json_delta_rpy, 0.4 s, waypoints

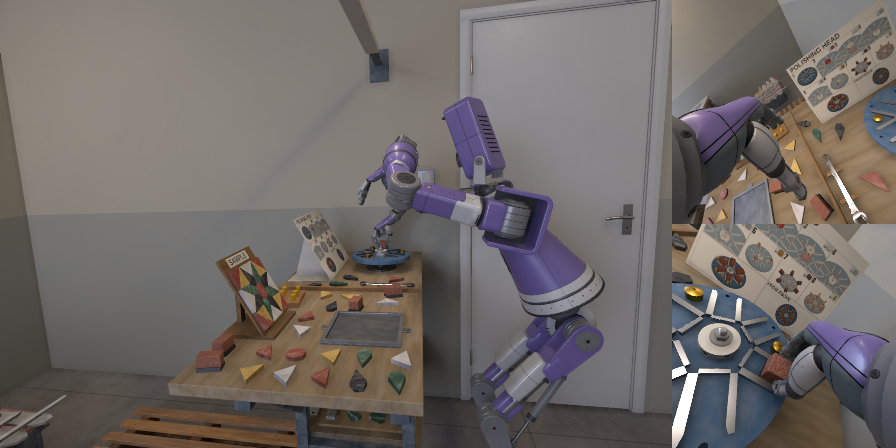R 506 -500 93, 0 0 -100, 100 0 0, 28, tips 14 25 124, 24 67 125, 6 68 125, -10 43 56. L 479 -79 343, 0 0 -100, -100 0 0, 96, tips 15 12 123, 21 -106 124, 4 -106 125, -13 -107 122. Base. Camera 320 1394 480, 21 -97 -15, -98 -21 -5

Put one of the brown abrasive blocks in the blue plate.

{"right": {"position": {"x": 0.5, "y": 11.8, "z": -0.3}, "rotation": {"roll": 0.1, "pitch": 0.0, "yaw": -0.1}, "grip": 0.13, "thumb": {"thumb_x": 2.6, "thumb_y": 21.2, "thumb_z": -6.5}, "index": {"index_x": -1.5, "index_y": -11.8, "index_z": -3.1}, "middle": {"middle_x": 0.0, "middle_y": -9.6, "middle_z": -3.4}, "ring": {"ring_x": 0.0, "ring_y": 0.0, "ring_z": -0.1}}, "left": {"position": {"x": -0.1, "y": 0.2, "z": 0.1}}, "base": {"forward": 0.0, "left": 0.1, "turn_left": 0.0}}
